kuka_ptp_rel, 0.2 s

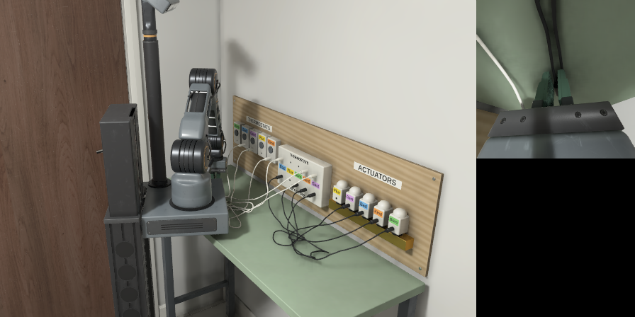R joints -76 42 112 1 24 -4, 164 408 16, 0 3 -100, -98 19 0, 11. Torso joints 576. Base. Camera 69 -1516 837, 9 93 -35, 99 -10 0

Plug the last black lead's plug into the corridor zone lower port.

PTP_REL {A1 -0.02, A2 -1.94, A3 0.75, A4 -0.07, A5 1.16, A6 0.08}
GRIP(0.5)
